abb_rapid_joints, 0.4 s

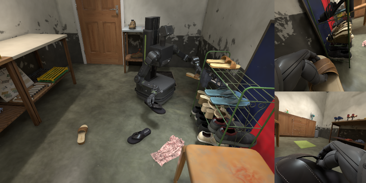R joints -26 15 22 119 -42 -69 110, 324 -536 303, 51 -47 -72, -26 -88 39, 1, tips 12 36 104, 17 50 105, 3 49 105, -10 45 102, -24 47 92. L joints 21 55 -27 128 48 -65 49, 465 174 402, 2 -35 -94, -99 12 -7, 30, tips 13 -19 103, 18 -65 105, 3 -58 104, -11 -59 101, -23 -69 91. Torso joints 186. Base. Camera 961 -1486 1166, -56 64 -53, 75 66 1
T_ROB_R: MoveAbsJ [-26.5,15.4,22.0,119.2,-42.2,-68.5,110.4], vmax, fine, tool0;
T_ROB_R: g_MoveTo 0.6;
T_ROB_R: Set_thumb [11.9,36.3,103.6];
T_ROB_R: Set_index [17.2,49.8,104.6];
T_ROB_R: Set_middle [3.2,49.2,104.9];
T_ROB_R: Set_ring [-10.4,44.9,102.1];
T_ROB_R: Set_little [-23.7,47.4,92.2];
T_ROB_L: MoveAbsJ [21.2,54.8,-27.3,128.3,48.0,-65.4,48.8], vmax, fine, tool0;
T_ROB_L: g_MoveTo 30.2;
T_ROB_L: Set_thumb [13.5,-18.8,103.5];
T_ROB_L: Set_index [17.5,-65.0,105.0];
T_ROB_L: Set_middle [3.5,-58.3,104.1];
T_ROB_L: Set_ring [-10.7,-58.9,101.2];
T_ROB_L: Set_little [-23.2,-69.1,91.2];
Set_torso [185.6];
Set_base [0.0,0.0,0.0];

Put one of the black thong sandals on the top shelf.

T_ROB_R: MoveAbsJ [-12.9,14.7,27.5,129.2,-30.0,-72.5,83.7], vmax, fine, tool0;
T_ROB_R: g_MoveTo 0.1;
T_ROB_R: Set_thumb [15.6,50.9,97.5];
T_ROB_R: Set_index [16.8,44.9,103.4];
T_ROB_R: Set_middle [3.5,43.9,102.8];
T_ROB_R: Set_ring [-9.9,44.1,101.9];
T_ROB_R: Set_little [-23.6,47.3,92.2];
T_ROB_L: MoveAbsJ [21.3,54.8,-27.3,128.3,48.2,-65.6,48.9], vmax, fine, tool0;
T_ROB_L: g_MoveTo 15.4;
T_ROB_L: Set_thumb [12.9,-25.7,102.5];
T_ROB_L: Set_index [18.0,-60.5,104.4];
T_ROB_L: Set_middle [3.4,-58.1,104.0];
T_ROB_L: Set_ring [-10.4,-56.2,100.8];
T_ROB_L: Set_little [-22.5,-67.8,91.6];
